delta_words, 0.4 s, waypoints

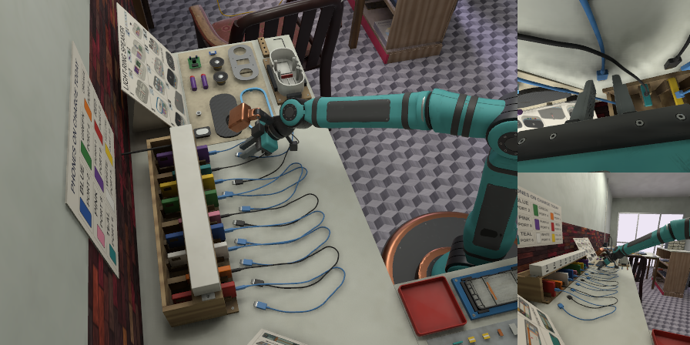R -73 1089 883, -72 69 -3, 5 1 -100, 26. Camera 1964, -2 81 59, 100 3 0

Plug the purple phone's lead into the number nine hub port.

R left 2 down 9 near 1 tipaway 0
